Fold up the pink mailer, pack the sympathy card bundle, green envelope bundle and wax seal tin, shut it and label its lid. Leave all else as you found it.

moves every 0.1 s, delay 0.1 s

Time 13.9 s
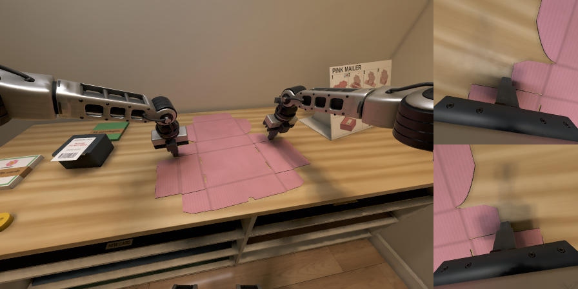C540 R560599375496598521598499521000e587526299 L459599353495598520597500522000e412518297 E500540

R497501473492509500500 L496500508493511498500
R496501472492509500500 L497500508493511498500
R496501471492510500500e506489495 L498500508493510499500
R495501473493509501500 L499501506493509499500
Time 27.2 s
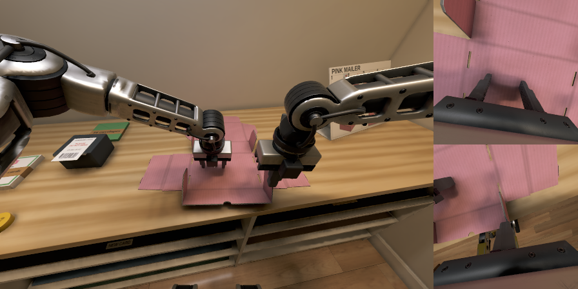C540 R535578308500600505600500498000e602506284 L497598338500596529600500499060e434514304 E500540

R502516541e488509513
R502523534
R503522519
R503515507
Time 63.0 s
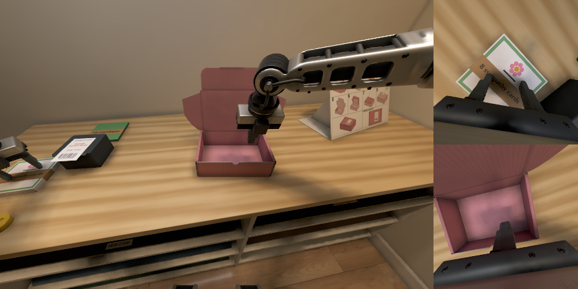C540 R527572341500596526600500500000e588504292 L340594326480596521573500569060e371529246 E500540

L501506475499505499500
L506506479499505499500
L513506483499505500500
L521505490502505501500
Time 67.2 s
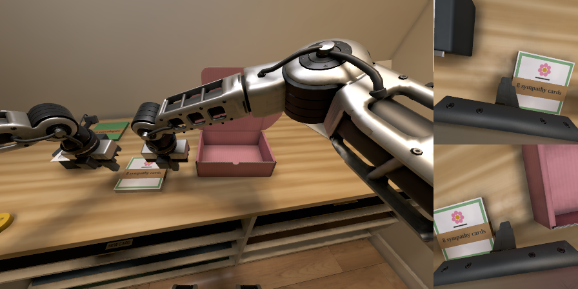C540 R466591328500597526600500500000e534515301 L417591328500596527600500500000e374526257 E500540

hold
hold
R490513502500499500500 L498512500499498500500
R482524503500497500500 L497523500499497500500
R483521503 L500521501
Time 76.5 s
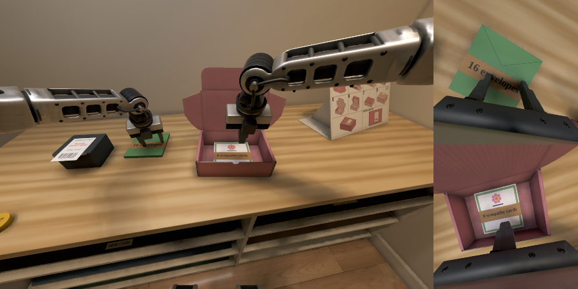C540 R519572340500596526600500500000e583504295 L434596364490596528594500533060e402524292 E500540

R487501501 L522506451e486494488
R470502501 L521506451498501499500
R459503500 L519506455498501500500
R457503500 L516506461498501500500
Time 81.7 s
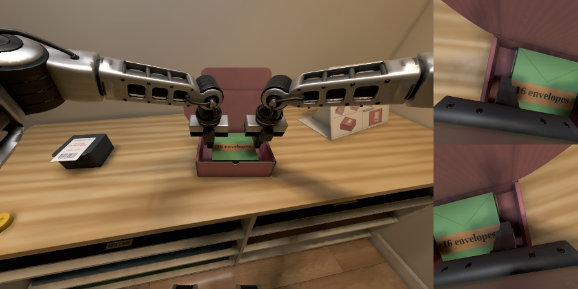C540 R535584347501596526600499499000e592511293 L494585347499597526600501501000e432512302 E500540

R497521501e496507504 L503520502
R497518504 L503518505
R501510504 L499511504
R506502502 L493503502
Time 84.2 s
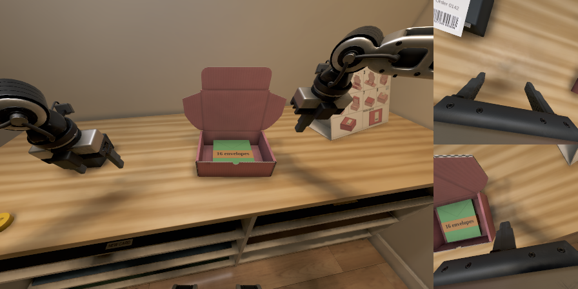C540 R562562342500596526600500500000e611507274 L418577315496597526598499520086e373522250 E500540

L440502474500494501500
L440502473499494501500e502540450
L439502473499494501500e507538457
L440502474500494500500
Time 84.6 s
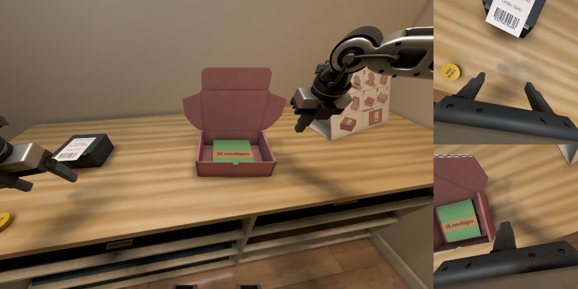C540 R562562342500596526600500500000e611507274 L392578303493596525596499529086e370539226 E500540

L439503472499493500500
L439502473499493501500
L448513477500494501500e510515479
L460529483500494501500e510515481
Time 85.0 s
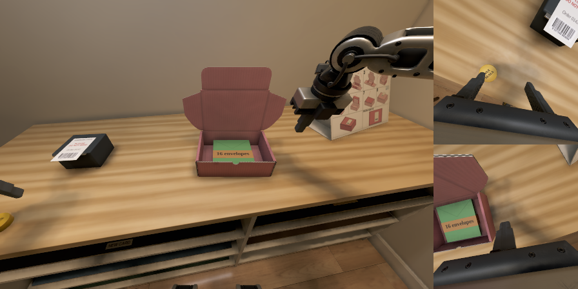C540 R562562342500596526600500500000e611507274 L367579291491597524593499538086e375549211 E500540

L476527490500495501500
L490512496
R500500500
L500500500
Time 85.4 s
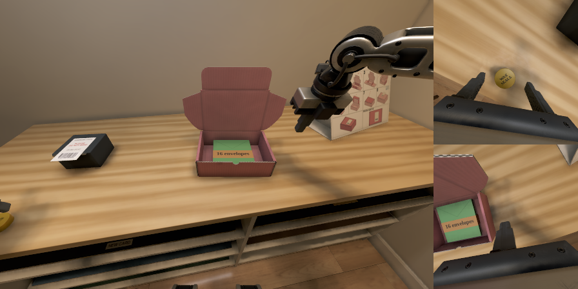C540 R562562342500596526600500500000e611506274 L359587288489596524590500543086e378553206 E500540

hold
L500511500
L499526500500500500484
L498529500e503504496
L499521500e502504498
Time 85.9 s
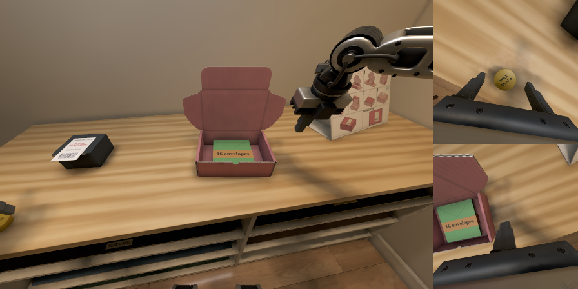C540 R562562342500596526600500500000e611506274 L359594288489597524590500543070e378554205 E500540

L500511500e501502499
Le501501499
hold
L500500500500500500479
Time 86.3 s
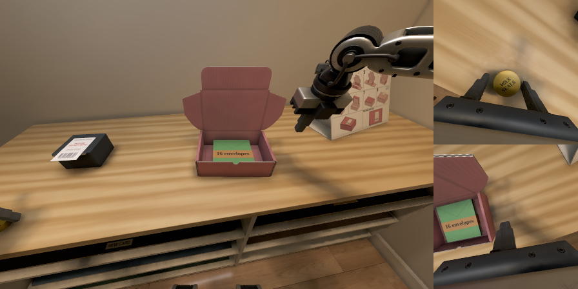C540 R562562342500596526600500500000e611506274 L358599288489596524590500543070e379554204 E500540

hold
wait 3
L500500500500500500495
L500499500
L502489496
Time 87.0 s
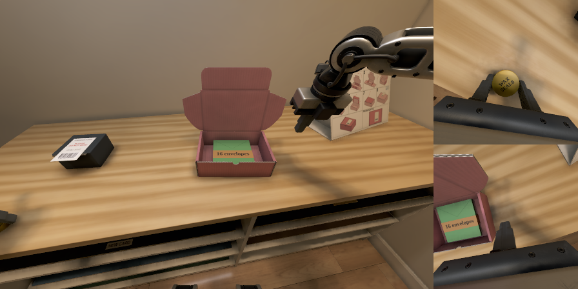C540 R562562342500596526600500500000e611507274 L358599288489596524590500543052e379554204 E500540

L505476489
L505477489e503502494
L503489495
hold
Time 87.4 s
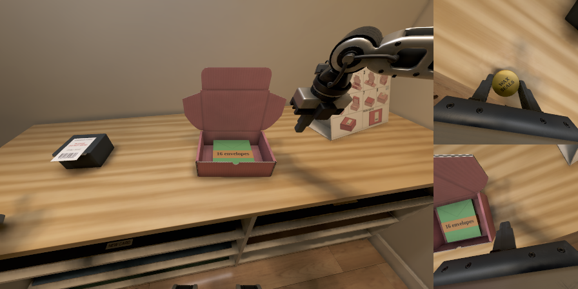C540 R562562342500596526600500500000e611507275 L360591284489596524590500543052e380554202 E500540

hold
L501472501
L505447503
L523450511500502500500
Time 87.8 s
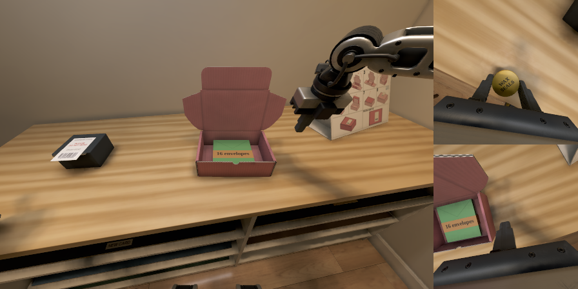C540 R562562342500596526600500500000e611506274 L360587284489596524590500543052e379553203 E500540

L541470521499503500500
L554486528499504500500
L559496530500505499500
L560501530501505499500
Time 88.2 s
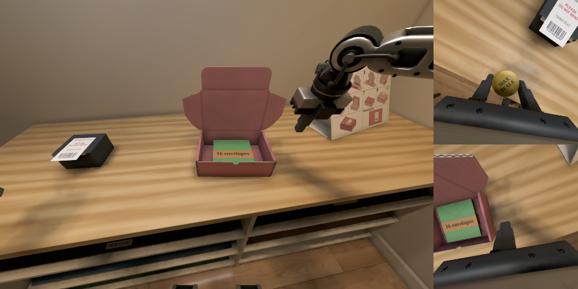C540 R562562342500596526600500500000e611506274 L375572292489597523592501539052e373545213 E500540

L561502530500505499500
L561501530500506500500
L561501530500506499500
L561501531501505499500
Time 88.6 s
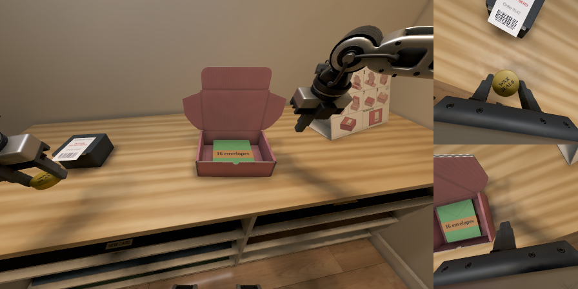C540 R562562342500596526600500500000e611506274 L401572305491597524595501532052e370533231 E500540

L561501531501505499500e516464563
L561501531501505499500e523465562
L560500531501505500500e530470561
L561501531500505499500
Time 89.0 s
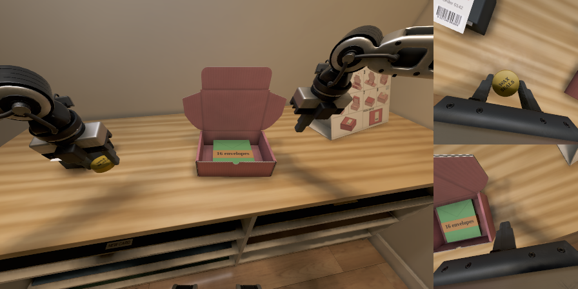C540 R562562342500596526600500500000e611506274 L427572318493597525597501525052e376519257 E500540

L561501532500505499500
L561501532501506499500
L562500531501506499500
L562500529501505500500
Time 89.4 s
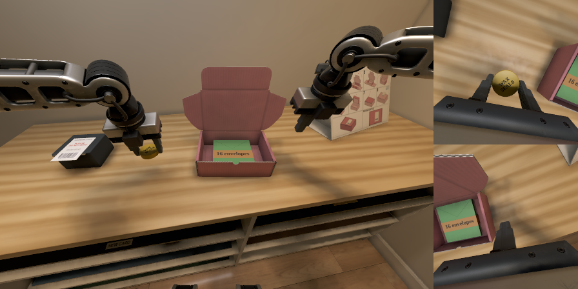C540 R562562342500596526600500500000e611506274 L453573331495597525598500518052e393511282 E500540

L563500525501505500500e555495534
L565499517501505499500e556496528
L567499510501505499500e556498522
L568500505501506499500
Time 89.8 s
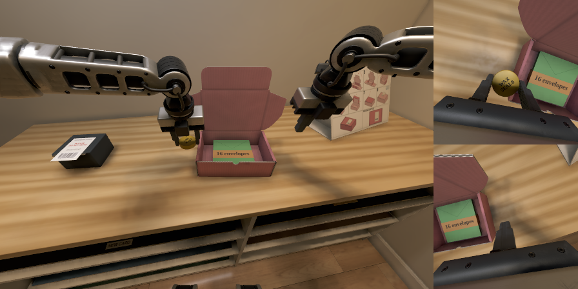C540 R562562342500596526600500500000e611506274 L480573340497597525599501510052e417510297 E500540

L567501505501506499500
L558507511500505500500
L546515518500505500500
L527528514
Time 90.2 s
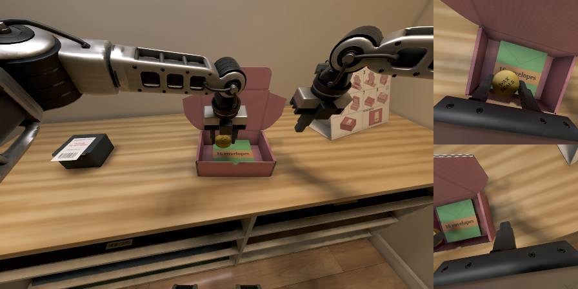C540 R562562342500596526600500500000e611506275 L507575343499597525600501502052e441512303 E500540

L509536507
L500531503
L498520502
L499509500
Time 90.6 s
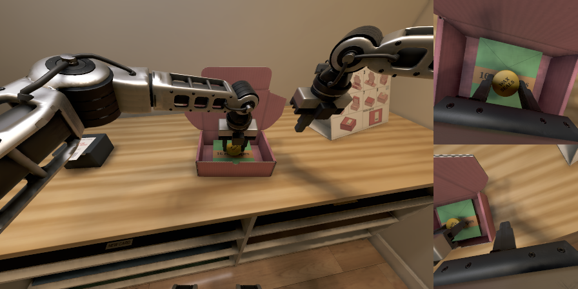C540 R562562342500596526600500500000e611506274 L515587347500597525600500500052e450520305 E500540

L499503500501500500518
hold
L500499501500500500500
L500500500
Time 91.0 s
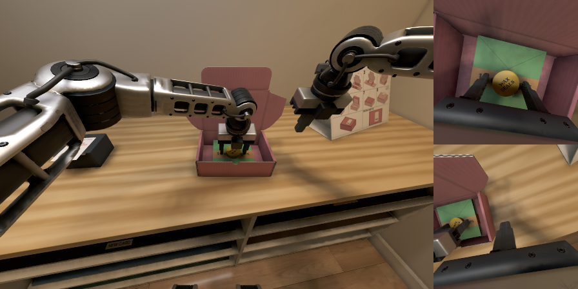C540 R562562342500596526600500500000e611506274 L514590347500596526600500500070e449521305 E500540

hold
hold
hold
R508493512500497500500 L498475489
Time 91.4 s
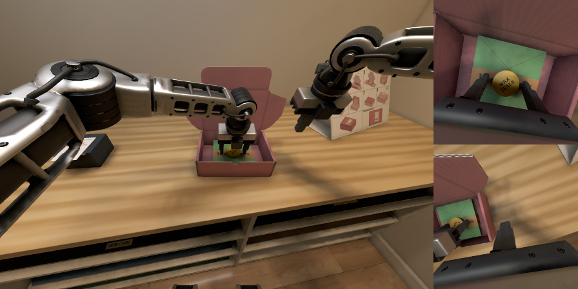C540 R562562342500596526600500500000e611506274 L514590347500597526600500500070e449521305 E500540

R515486523500494500500 L493452480
R514486521500486500500 L477450483500504500500
R510490516500478500540 L458463491499509500480
R507492514500475499540 L445474498499518500500
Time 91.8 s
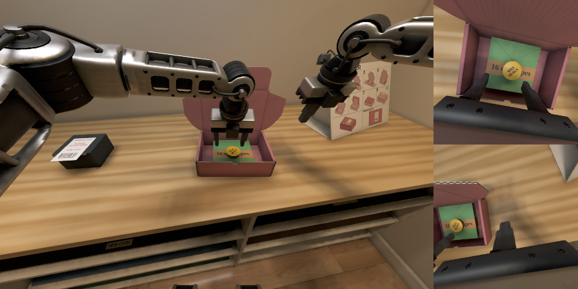C540 R567557349496597526599500515000e610507276 L508573341501596526600500496070e442512303 E500540

R506493514500474499540 L440481502499526501500e435494483
R504494514500473500522 L438484503499530501500
R502496515500473500500 L439484504499531500500
R500497516500474499500 L440483506500531500500
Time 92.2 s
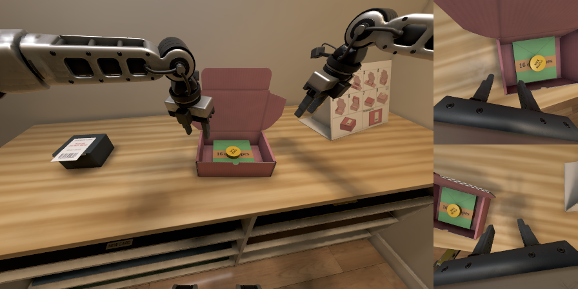C540 R569555355487597522586500551050e609509278 L482565341510597523591500459050e416510297 E500540

R498498516500474499500 L443483512500531501500
R496499516500474500500 L456481528499532501500
R496500516500474500500 L473481543499531501500
R496500514500477499500 L492487547500527501500
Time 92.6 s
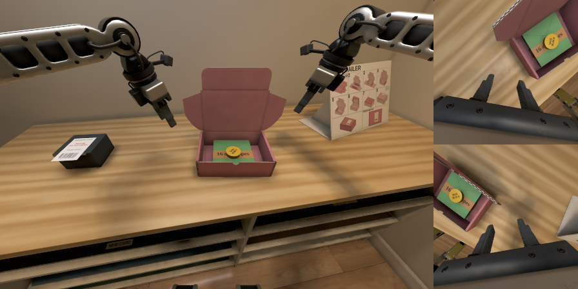C540 R568554362480597515560500580050e603511285 L461557350520597515563499423050e400514289 E500540

R496500511500481499500 L505493543500523501500
R496500510500484500500 L511497538500520501500
R498501506500489500500 L509499524501513501500
R499500502 L504501509
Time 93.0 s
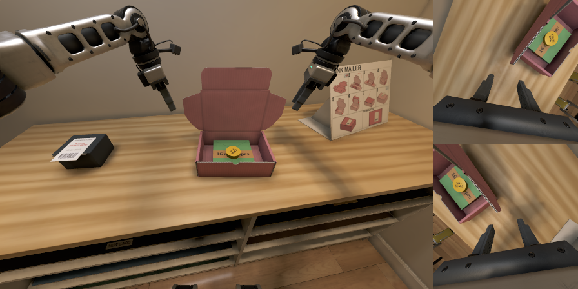C540 R566554367477597509536500593050e594512292 L462554367523597508536499407050e416514298 E500540

hold
hold
L501500501500500500500
hold
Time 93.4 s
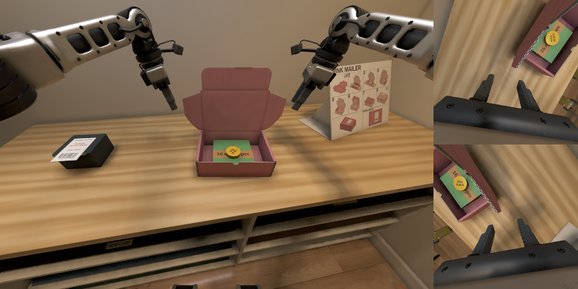C540 R566554367477597509534500594050e593512293 L462554368523597508534500406050e419515299 E500540

R494500500 L507500500
R482500501499500500500 L519500500
R471500501 L530500499499500500500
R468500501499500500500e484495508 L533500499
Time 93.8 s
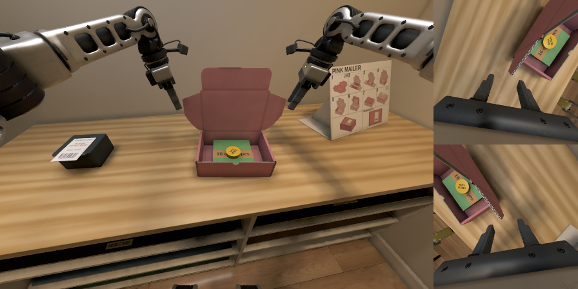C540 R561554367477597508534501594050e592512294 L468554368523597508534500406050e422515300 E500540

R474500499499504499480 L527500498499496501480
R486499496499511499500 L514500496499489502500
R495499492499517498464 L505500492499483502473
R498500489499519498500 L502500489499481501500
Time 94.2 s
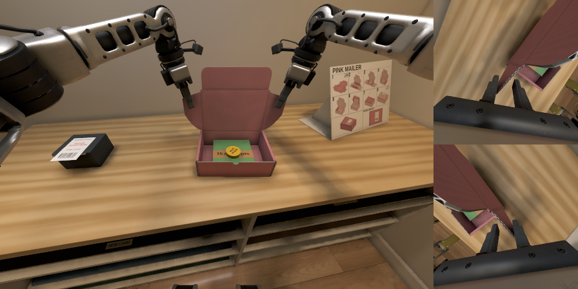C540 R552553366479597509544502590016e588510295 L477554366520598508544499410016e429514302 E500540

R495500488499519499494 L504499488499481501494e490490494
R493499489500519500494 L506499489499481501494e495490496
R495499491500519499500 L505499491500480501500
R494500493499518499500 L506499493500481501500
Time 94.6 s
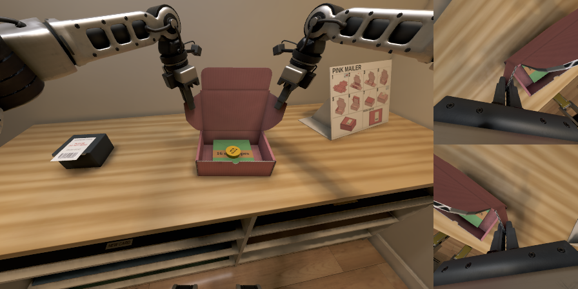C540 R550554361485598513570501571004e593506291 L479554361515598513570499428004e424510300 E500540

R494500495499518500500 L506499495499482500500
R494500495499518500495 L506500496499483500500
R494500496499517499500 L506500496499483501500
R494500497499517499500 L506500496499483501500
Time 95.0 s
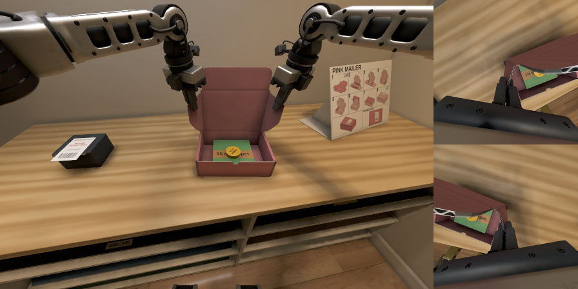C540 R548553359489598515585501553002e593505290 L481554360511598515584499446004e425508299 E500540

R495500497499517500500 L506500497499483501495
R495500498499517500500 L506500498500483500500
R494500498499517499500e492492501 L506500498500483500500
R494500498499518499500e491491501 L506500498499483500500
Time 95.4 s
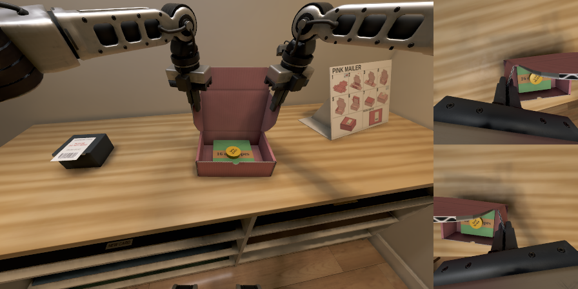C540 R546553358494598517595501531002e591503290 L483554358506598517595499469003e428507300 E500540

R494500498499517500500 L506500498499483501500
R494500499499517500500 L506500499499482501500
R494500499498517500500 L506500499499482500500
R494500500498517500500 L506500500498483500500
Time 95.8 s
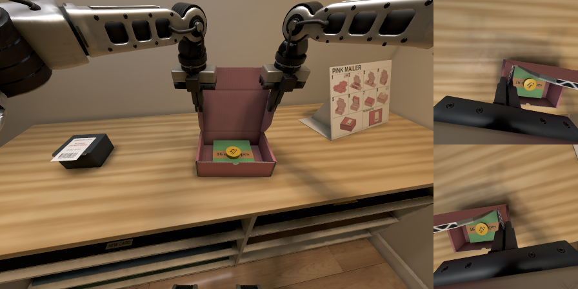C540 R543553358499599517600500502002e587500291 L486554358500599517600500498002e433505300 E500540

R495502496501514500500 L504502496501487500500
R497506488506507501500 L502506488506493499500
R499511481509502501500 L500510481510498499500
R500514478510500501500 L500514479510500499500
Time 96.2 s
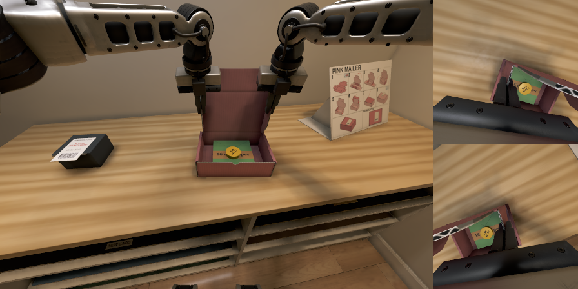C540 R541554355502597524599501489002e588498290 L487555355498597524599499510002e432504299 E500540

R500518479509500502500 L500517479509500498500
R500520480508499502500 L500520480508500498500
R500523482508499501500 L500522481507501499500e488498495
R500525484508499501500e512503491 L500525483507501499500
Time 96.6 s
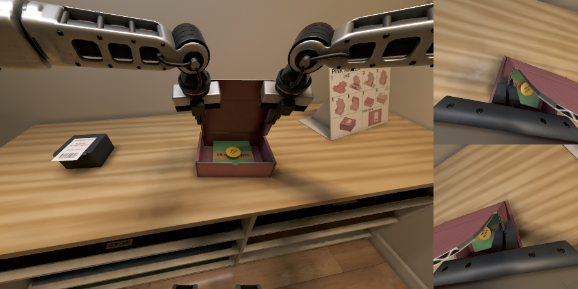C540 R541559347500591542599504490002e598497283 L488560347500591542599496510003e423501296 E500540

R500527486507499501500 L500526485508501499500
R500528488507499501500 L500528488508501499500
R500529491507499501500e512520502 L500528490507501499500
R500529493507499501500e512524504 L500528492506501499500
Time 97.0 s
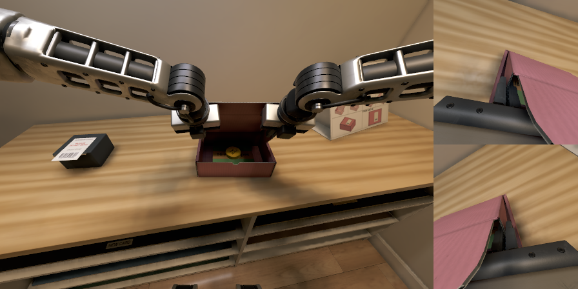C540 R541567341499583556599507492003e602499280 L488568341501582557599493508003e420500295 E500540

R500524495505499501500 L500524495504501499500
R500515498501499501500 L500515497501501500500
L499509499498501500500
L500506500
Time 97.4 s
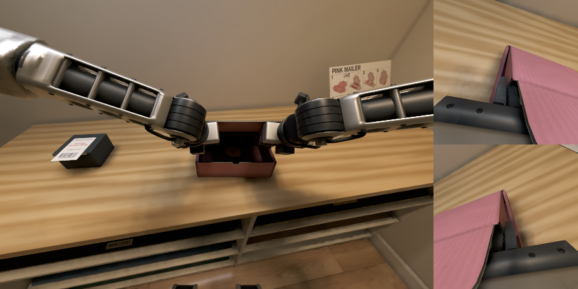C540 R541573339498576564599509493002e606505280 L488573339502577564599492506002e420503296 E500540

R500506501
R500506501496500500514
hold
hold
hold
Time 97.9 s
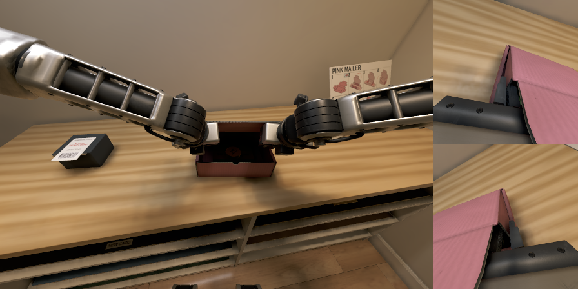C540 R541574339498578563599508493016e605506281 L488573339502577564599492506002e420503296 E500540

R500497496
R500489485
R500482476
R501481473
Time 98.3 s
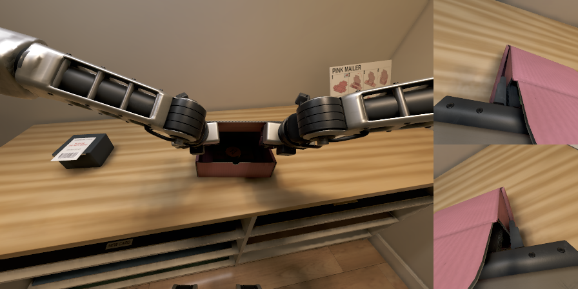C540 R541572336498578562599509493016e607505279 L488573339502577564599492506002e420503296 E500540

R511484477e516497478
R531488484e529507463
R541485494500499500500e535519455
R537472507499498501500e527521462
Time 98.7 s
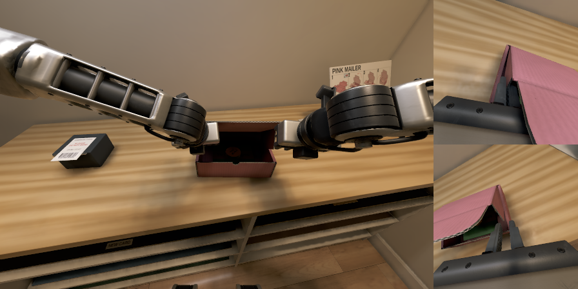C540 R547565326498578562599508493016e615504268 L488573339503577564599492506002e421503296 E500540

R523467523497495503540
R504474539494487506540
R487485549492481509540
R477494552491479511540
